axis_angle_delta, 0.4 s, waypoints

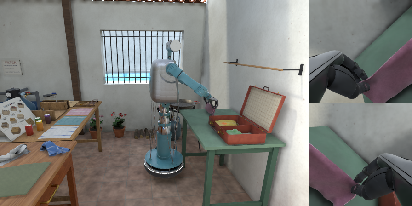R 520 -99 108, 18 0 -98, 98 1 18, 0, tips 17 38 125, 23 53 126, 2 48 124. L 517 111 107, 18 0 -98, -98 -1 -18, 1, tips 17 -38 124, 23 -54 125, 5 -54 125. Base. Camera -248 -1891 682, 7 96 -27, 100 -7 0

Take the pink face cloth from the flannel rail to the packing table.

right position: -9.7 -0.2 -6.4; rotation: -0.09 0.85 0.51 0.1; thumb: 0.1 2.8 -1.2; index: -0.4 -2.0 -0.9; middle: 0.3 -0.6 -0.4
left position: -9.6 -0.1 -6.4; gripper: 0.0; thumb: 0.2 -2.5 -1.1; index: -0.3 1.7 -0.8; middle: 0.0 0.8 -0.4
base: 0.0 0.0 0.0
